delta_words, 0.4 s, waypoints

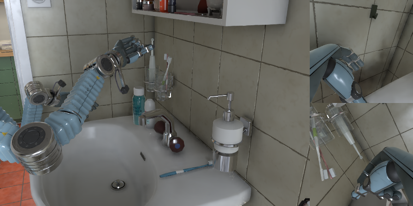R -21 157 996, 92 -33 23, -21 9 97, 0, tips 18 71 128, 16 109 128, 7 67 82, -9 63 72, -21 61 63. L -277 442 1115, 72 69 -10, -7 -6 -100, 108, tips 16 -23 126, 25 -155 127, 7 -155 127, -11 -156 122, -28 -156 103. Camera 616, 0 35 94, 100 0 0

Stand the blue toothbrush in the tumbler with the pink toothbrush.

R right 28 down 75 near 144 tipnear 5 ccw 2 tipleft 25 open 2t498499500i500500500m501501500r500500500l500500500 L right 0 tipaway 0
